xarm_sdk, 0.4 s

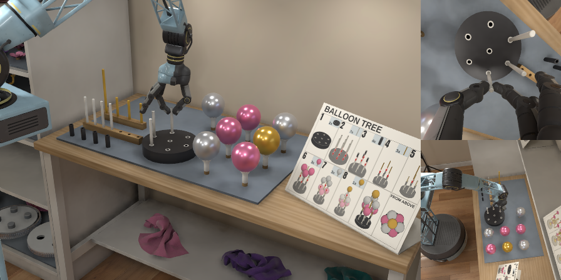R 755 44 144, -6 7 -100, -64 76 10, 3, tips 0 -15 175, 30 99 175, 0 12 177, -30 99 175. Camera -535 -1323 910, 67 61 -43, 68 -74 0
arm.set_servo_cartesian([755.0, 44.4, 143.9, 174.4, 0.0, -140.1])
arm.set_gripper_position(17)
arm.move_thumb(0.0, -14.5, 174.9)
arm.move_index(30.3, 99.4, 174.9)
arm.move_middle(0.0, 11.9, 177.1)
arm.move_ring(-30.3, 99.4, 174.9)

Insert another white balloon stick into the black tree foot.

arm.set_servo_cartesian([755.1, 44.9, 142.5, 174.5, 0.0, -140.1])
arm.set_gripper_position(28)
arm.move_thumb(0.0, -15.5, 174.9)
arm.move_index(30.3, 99.1, 175.0)
arm.move_middle(0.0, 13.0, 177.2)
arm.move_ring(-30.3, 99.2, 175.0)
